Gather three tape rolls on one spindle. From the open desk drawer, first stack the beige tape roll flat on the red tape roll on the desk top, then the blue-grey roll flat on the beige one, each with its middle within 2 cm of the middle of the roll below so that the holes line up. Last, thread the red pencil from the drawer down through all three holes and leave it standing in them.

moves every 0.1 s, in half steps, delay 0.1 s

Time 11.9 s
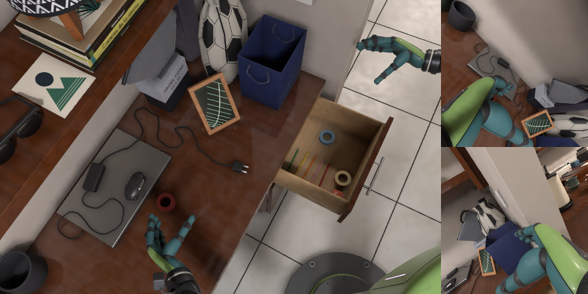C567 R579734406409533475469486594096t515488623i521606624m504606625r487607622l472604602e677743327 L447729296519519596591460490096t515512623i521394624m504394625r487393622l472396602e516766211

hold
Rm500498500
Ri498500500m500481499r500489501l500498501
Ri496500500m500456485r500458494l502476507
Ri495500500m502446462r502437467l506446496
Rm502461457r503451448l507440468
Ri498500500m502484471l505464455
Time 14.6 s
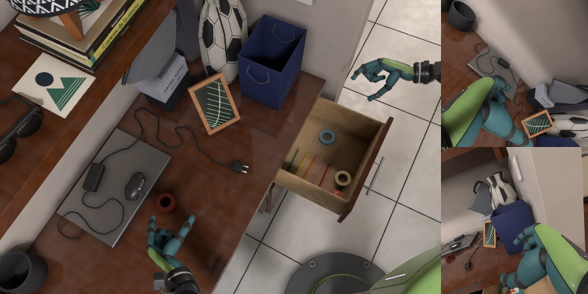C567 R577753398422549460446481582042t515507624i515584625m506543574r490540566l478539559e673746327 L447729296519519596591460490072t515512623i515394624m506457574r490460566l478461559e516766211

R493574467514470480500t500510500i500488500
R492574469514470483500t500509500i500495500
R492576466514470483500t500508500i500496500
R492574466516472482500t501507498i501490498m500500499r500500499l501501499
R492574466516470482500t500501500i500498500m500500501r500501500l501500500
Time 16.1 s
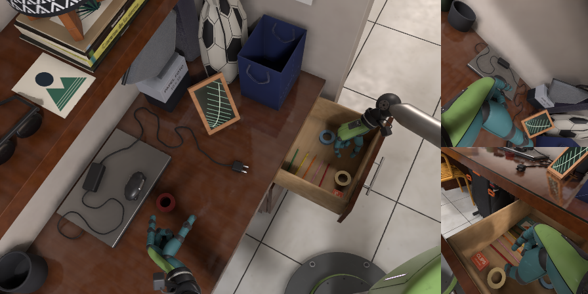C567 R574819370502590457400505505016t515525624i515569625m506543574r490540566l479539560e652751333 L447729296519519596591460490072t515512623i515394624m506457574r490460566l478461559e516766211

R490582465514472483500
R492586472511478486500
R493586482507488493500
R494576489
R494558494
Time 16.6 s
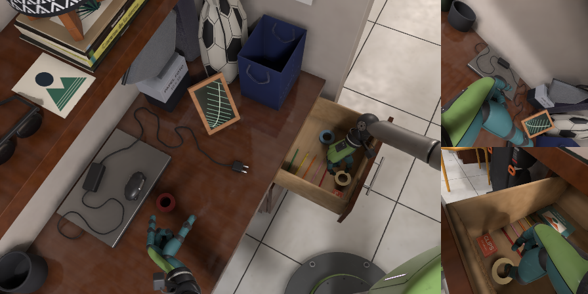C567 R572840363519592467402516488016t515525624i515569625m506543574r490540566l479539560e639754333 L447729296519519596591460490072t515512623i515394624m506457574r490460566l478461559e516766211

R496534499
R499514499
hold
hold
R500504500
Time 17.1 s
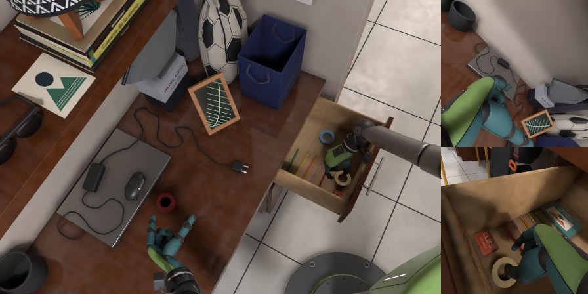C567 R571848362519593467402516488016t515525624i515569625m506543574r490540566l479539560e631754332 L447729296519519596591460490072t515512623i515394624m506457574r490460566l478461559e516766211

R503518500
R504532501
R504536501
R503532500
R500524500
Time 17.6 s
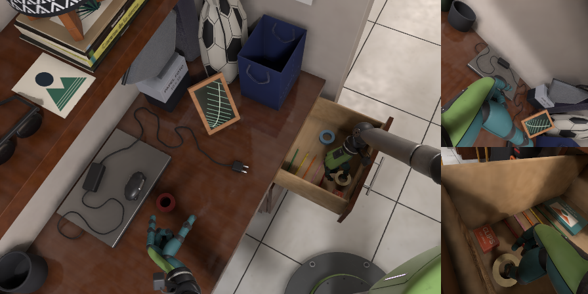C567 R572855362519592467402516488016t515525624i515569625m506543574r490540566l479539560e625754332 L447729296519519596591460490072t515512623i515394624m506457574r490460566l478461559e516766211

R500516500
hold
hold
hold
hold
R500502500t500504500i499495500 L508512509496502504500t500495501i500505501
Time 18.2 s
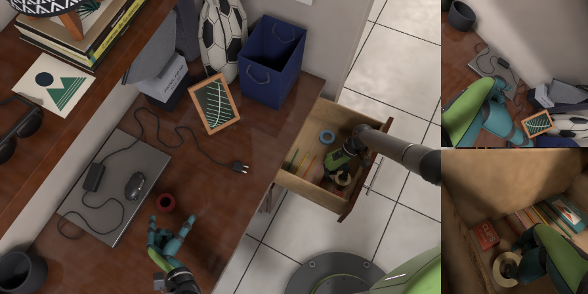C567 R572858362519593468402516488016t515525624i515569625m506543574r490540566l479539560e617752333 L447729296519519596591460490072t515512623i515394624m506457574r490460566l478461559e516766211

L517524520489504508500t500489502i500510502
R500502500t500504500i500495500 L524536530483504511500t500488501i500512501
R500502500t500504500i501494500 L529542536480506514500t500488500i500513500
Ri501495500 L534548540477508517500t500490500i500511500
Rt500503500i500494500 L534550540477508517500t500489500i500512500
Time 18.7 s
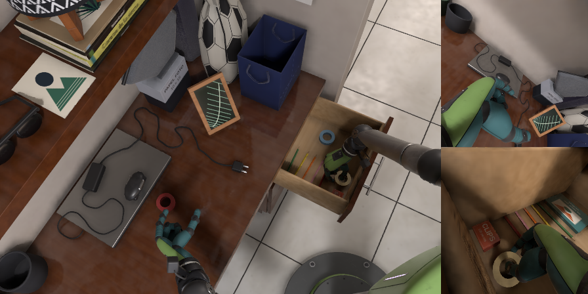C567 R572858362519593468402516488009t515529624i515563626m506543574r490540566l479539560e616751334 L451736301520529594593465491053t515500625i515407626m506457574r490460566l478461559e518766211

Rt500503500i500494500 L535550541477506517500t500488500i500512500
Rt500504500i501494500 L533550543476506518500t500490500i500512500e496498496
R500498500t500501500i500497499 L533550543476508518500t500491500i500511500e479494487
R500496500t500505498i501494497m500500498r500500498l500500499 L534550540476508515500t500491500i500505500e487498498
R501480501t501509497i501491496m500500497r500500497l501500497 L534546537479506515500t500501500e500502514
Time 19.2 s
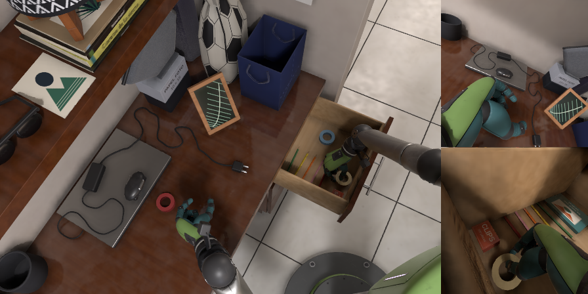C567 R572858363519593468402516488003t515532625i516556626m506543574r490540566l479539560e616751334 L461752313519554582598481490025t515482625i515428626m506457574r490460566l478461559e518766211

R500462503i501492497m500500497 L529540536481506513500t500496499i500508499m500500499r500500498l501499499
R500444503t501508498i501493498m500500497r500500497l501500497 L529540536481506513500t500496500i500502500m500500501r500499500l501500500
R494420508t501506499i501494499m500500497r500500497 L531546537479506515500t500495499i500503499m500499500
R490404513500504500500i501495499m500500497l500500498 L534548540477506517500t500498500i500497500m500500501r500500501l500500501e497502523
R479398515500514500500i501494498m500500497r500500497l500501498e563486513 L532546539479506515500e484498518
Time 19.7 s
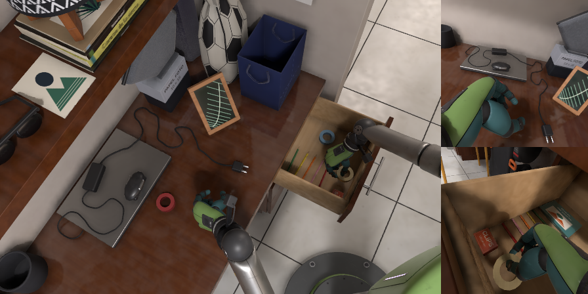C567 R572845364520593468402516488002t515533624i516556626m506544570r491540562l479539556e634754332 L470765322515571568599492487016t515476624i516433625m506457574r490459566l479461559e519767216

R467406512500524503500t502507498i501493497m500500497 L525538531483506511500e479496515
R462422507500532503500t502508498i501492497m500500497l500501498 L520526523489504508500e487498513
R459438504500538503500m500500497r499501498 L513516513491502506500e497500511
R458444505501538504500t501507498i501493498m500501498l500501498 L506508506
R456446507501538504500t501506498i501494498
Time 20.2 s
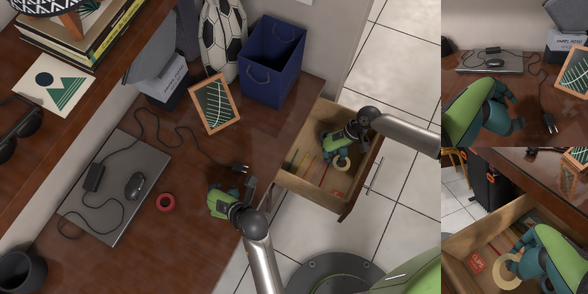C567 R563822366510593465402515511002t515533624i516556625m506544565r490540559l479540553e647752333 L476774329510582557599500483016t515475624i516431625m506457575r490460566l479461560e516767220

R455448508501538501500t501504499i501496499m500500501r500501500l500501500
R452452511501538501500m500499502r500501501l500500502
R448454512501540504500m500499502r500500502
R446458514501540504500t501504499m500500502
R445462515503538503500
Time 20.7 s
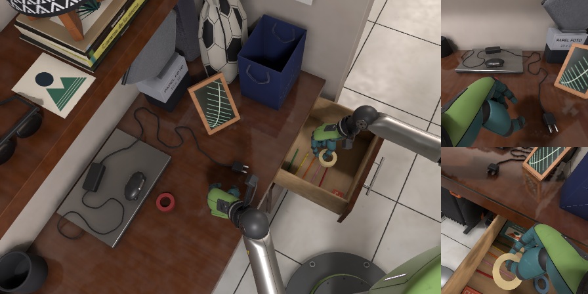C567 R550808368494594466412512546002t515533624i516556626m506544566r490542559l478541553e646754331 L476774329510582556599500483016t515475624i516431625m506457575r490460566l479461560e516767220

R442464518503538503500
R442466518501538501500
R440468519501538501500
R439468518503538503500
R439468518503540503500m500500501r500500501l501499501
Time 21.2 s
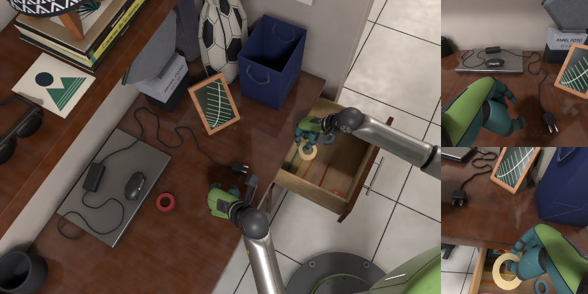C567 R536799373482594471431509572002t515533624i516556626m506544567r490541560l478541554e634757328 L476774329510582556599500483016t515475624i516431625m506457575r490460566l479461560e516767220

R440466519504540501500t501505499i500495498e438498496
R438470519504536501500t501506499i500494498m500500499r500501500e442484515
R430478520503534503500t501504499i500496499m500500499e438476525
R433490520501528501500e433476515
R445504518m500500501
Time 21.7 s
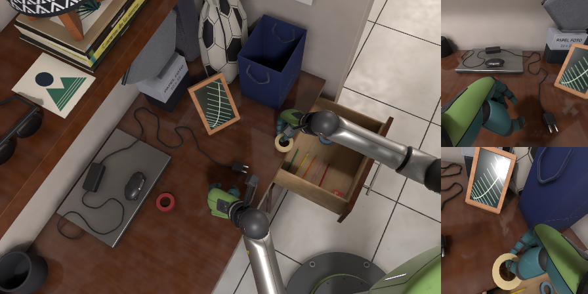C567 R516790379470594482463506593002t515533624i516556626m506544567r490542560l479540555e618755329 L476774329510582556599500483016t515475624i516431625m506457575r490460566l479461560e516767220

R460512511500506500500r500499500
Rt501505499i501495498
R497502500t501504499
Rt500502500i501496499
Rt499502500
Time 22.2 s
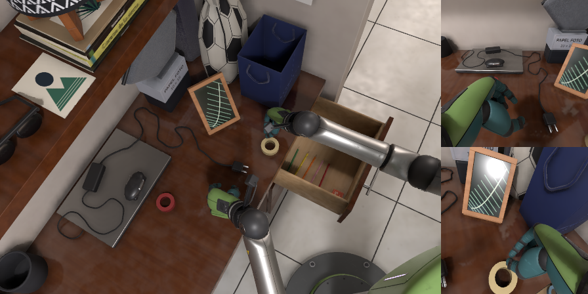C567 R507791382469594485470506595000t516536624i517553625m506544568r490541560l479540555e608752330 L476774329510582556599500483016t515475624i516431625m506457575r490460566l479461560e516767220

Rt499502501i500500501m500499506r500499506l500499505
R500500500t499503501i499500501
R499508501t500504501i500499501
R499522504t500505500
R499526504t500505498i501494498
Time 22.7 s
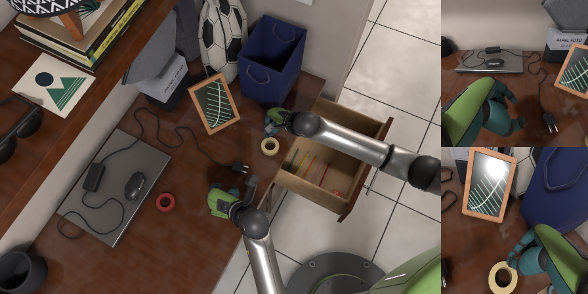C567 R507792382468594485470505595000t515538625i516552626m506543573r490540566l479539559e608752330 L476774329510582556599500483016t515475624i516431625m506457575r490460566l479461560e516767220

R500514503t500507497m500500498r500500498l500501498
Rt500504499i500499500
Rt500505499m500500499l500500499
R500500500i500499500
Rt501506498i501497499
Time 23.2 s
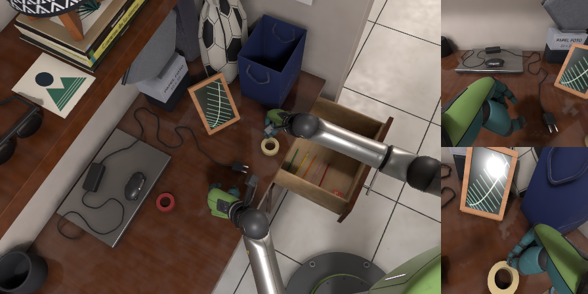C567 R507795383468594485470505595000t515539625i517550625m506543572r490540564l479540558e608752329 L476774329510582556599500483016t515475624i516431625m506457575r490460566l479461560e516767220

Rt501507498i501495498m500500499r500501499l501500499
Rm500500498r500501498l501501498
Rt500504499i500497499
R500498500t500495500i499506501m500500501r500500501l500500501
Rt500487500i498515501m500500503l500499502 L504502507
R500496500t500484500i498517500m500500503r500500502l500499503 L513508519
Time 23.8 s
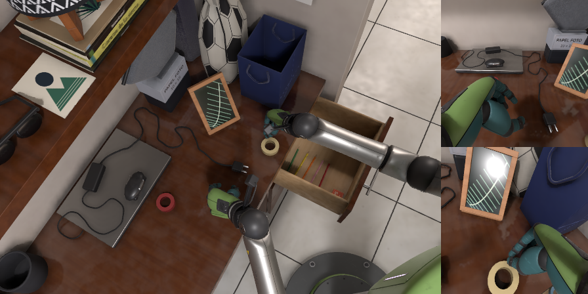C567 R507795383468594485470505595000t515540625i517553626m506543571r490541563l479540557e608752329 L476774329510582556599500483016t515475624i516431625m506457575r490460566l479461560e516767220

R500482500i499512499r500500502 L521514533e500500523
R501458501 L526518544e484498527
R520452503500504500500t500499500 L532520553e478496532
R554466503501514501500e554508512 L536522557e481496538
R583494505501520501500e581516508 L539524560e484494544
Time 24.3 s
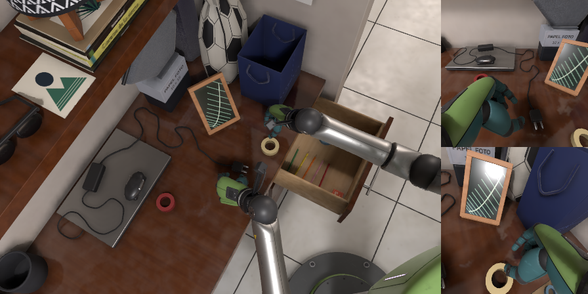C567 R510787383468594486473505596017t515524625i515569625m507543574r490541566l479539560e609752331 L483779340510582556599500483016t515475624i516431625m506457575r490460566l479461560e515767227

R599518507501524501500e588524490 L539524560e478492544
R602536507501526504500e585528473 L538522558e471488545
R600546511501526504500 L535522556e481488546
R597554517503526503500 L533522554e488488548
R590562518503528503500 L532520547e485486545
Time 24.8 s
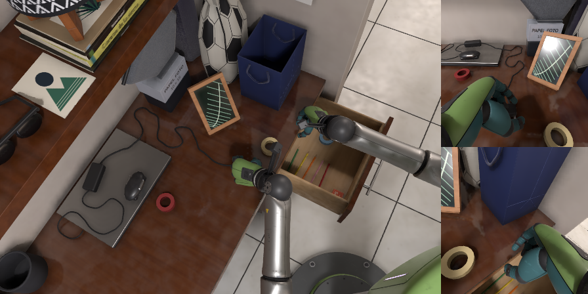C567 R537794386463593496496503600017t515525625i515570625m507543574r490541566l479539560e632758327 L493785356510582556599500483016t515475624i516431625m506457575r490460566l479461560e509764239

R583572522501528501500 L524516538e485486537
R572580528501528501500 L517512528e490490527
R562586532503528503500 L511506517e494494517
R555592533503526503500
R549594536503526503500 L501500501
